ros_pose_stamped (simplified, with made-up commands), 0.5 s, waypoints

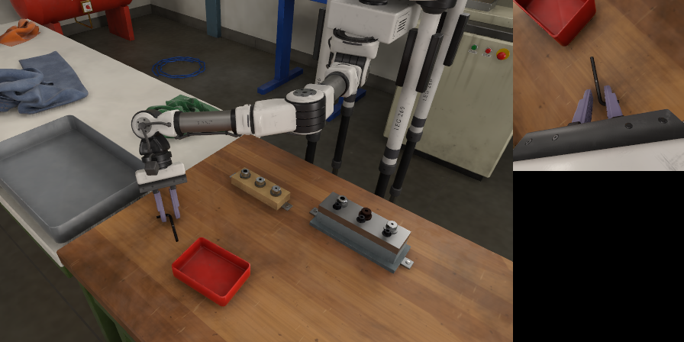R 880 -107 19, 23 43 -87, 87 -49 -1, 22. Base. Camera 1250 453 679, -61 -48 -63, -63 77 2
pose: {position: {x: 0.8795, y: -0.1067, z: 0.0186}, orientation: {x: -0.836, y: -0.487, z: -0.217, w: 0.134}}
gripper: {position: 0.0221}
base: {forward: 0.0000, left: 0.0000, turn_left: 0.000}

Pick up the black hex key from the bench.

pose: {position: {x: 0.8796, y: -0.1066, z: 0.0155}, orientation: {x: -0.835, y: -0.487, z: -0.217, w: 0.134}}
base: {forward: -0.0001, left: 0.0001, turn_left: 0.000}
